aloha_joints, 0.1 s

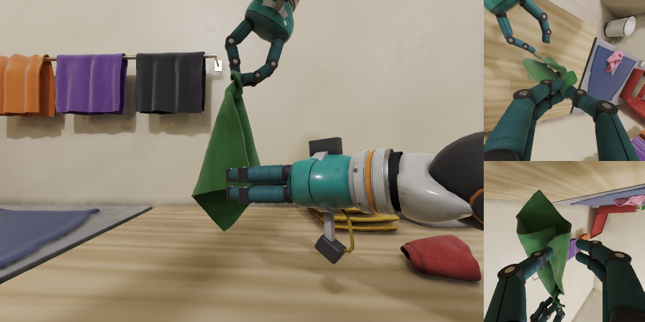R joints 49 39 -30 134 21 -40 -66, 487 30 926, 62 78 -7, -78 62 -1, 34, tips 0 -26 146, 12 25 146, -12 25 146. L joints 161 13 -142 33 -33 115 134, 548 46 1108, -8 45 -89, -24 86 46, 0, tips 0 9 145, 12 -7 145, -12 -7 145. Torso joints 362. Base. Head 6 0. Camera 182 9 956, 100 10 0, 10 -100 0
[2.817, 0.223, -2.472, 0.577, -0.573, 2.007, 2.345, 0.00, 0.000, 0.009, 0.145, 0.012, -0.007, 0.145, -0.012, -0.007, 0.145, 0.862, 0.676, -0.525, 2.347, 0.368, -0.690, -1.144, 0.27, 0.000, -0.026, 0.146, 0.012, 0.025, 0.146, -0.012, 0.025, 0.146, 0.362, 0.000, 0.000, 0.000, 0.098, 0.000]

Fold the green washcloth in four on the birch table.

[2.817, 0.223, -2.472, 0.577, -0.573, 2.007, 2.345, 0.00, 0.000, -0.003, 0.139, 0.012, 0.001, 0.142, -0.012, 0.001, 0.141, 0.862, 0.676, -0.525, 2.347, 0.368, -0.690, -1.144, 0.27, 0.000, -0.026, 0.146, 0.012, 0.025, 0.146, -0.012, 0.025, 0.147, 0.362, 0.000, 0.000, 0.000, 0.098, 0.001]
